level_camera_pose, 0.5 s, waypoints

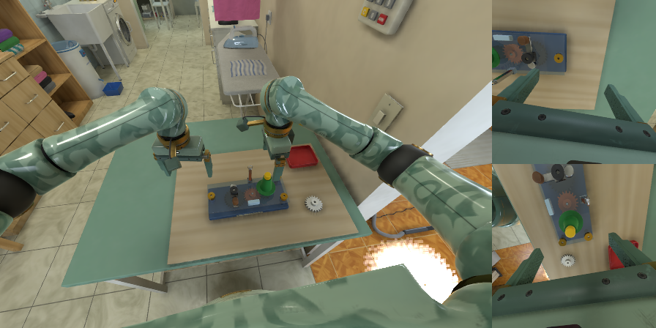R 75 418 351, 0 100 1, -16 -1 99, 110. L -164 422 313, 0 100 -2, -100 0 3, 110. Base. Head -10 51. Camera 642, 0 78 63, 100 0 0
R519605338500600501484499599110 L459606328500600498400500503110 B500500500 E500500

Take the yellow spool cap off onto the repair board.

R519604338 L459605328
